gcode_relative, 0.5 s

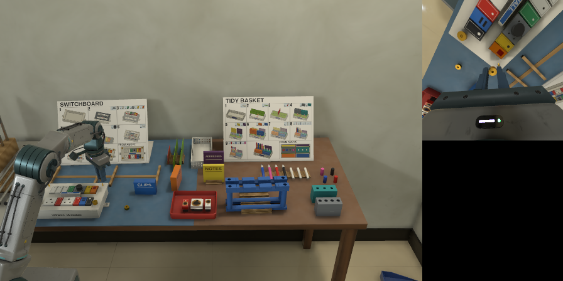R 189 542 107, 1 -1 -100, -74 67 -1, 19. Base. Camera 727 -670 1064, -6 84 -54, 100 6 -2

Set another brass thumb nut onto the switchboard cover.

G91 G1 X-4.6 Y9.5 Z-14.4 A0.3 B0.2 C9.1 S0.0
